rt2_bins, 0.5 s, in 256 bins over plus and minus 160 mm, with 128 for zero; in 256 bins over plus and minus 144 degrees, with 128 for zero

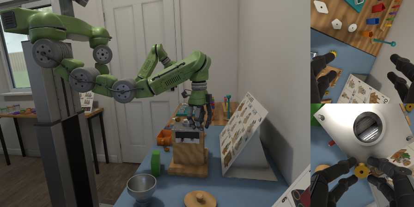R 660 -104 195, 0 0 -100, 55 83 0, 18, tips 18 -17 147, 18 17 147, -18 17 147, -18 -16 147. L 512 432 328, 52 27 -81, 72 38 58, 98, tips 19 57 147, 18 -57 147, -18 -57 147, -18 57 147. Base. Camera 699 -873 466, -27 94 -21, 96 26 -8

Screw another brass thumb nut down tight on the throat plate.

0 128 127 128 128 128 185 222 128 129 128 128 128 128 128 128 128 128 128 128 128 128 128 128 128 128 57 128 128 128 128 128 128 128 128 128 128 128 128 128 128 128
